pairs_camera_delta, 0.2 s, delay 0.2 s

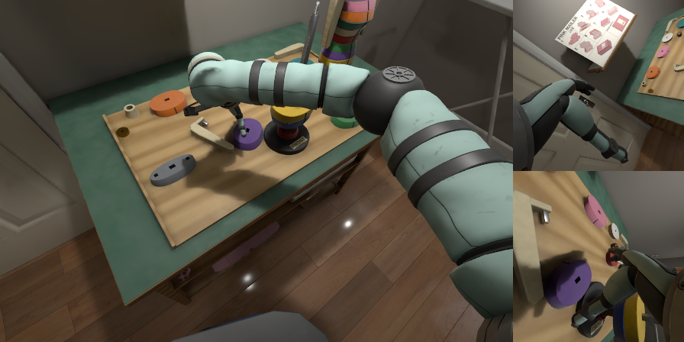R -26 -134 610, 33 59 74, 9 -80 59, 81, tips 13 -16 101, 22 119 83, 3 117 95. L -438 -94 88, -8 41 91, 14 91 -39, 81, tips 13 22 97, 18 -100 98, 3 -101 99. Base. Head -14 43. Camera 508, 6 -56 -82

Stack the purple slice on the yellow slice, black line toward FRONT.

R: position x=-3 y=+23 z=+36 rotation rx=+0.5 ry=+0.1 rz=+0.0 thumb thumb_x=+0 thumb_y=+0 thumb_z=+0 index index_x=+0 index_y=+3 index_z=-4 middle middle_x=+0 middle_y=+2 middle_z=-1 | L: position x=+0 y=+0 z=+0 grip=-1 thumb thumb_x=+0 thumb_y=+0 thumb_z=+0 index index_x=+0 index_y=+0 index_z=+0 middle middle_x=+0 middle_y=+1 middle_z=+1 | base forward=+0 left=+0 turn_left=+0.0
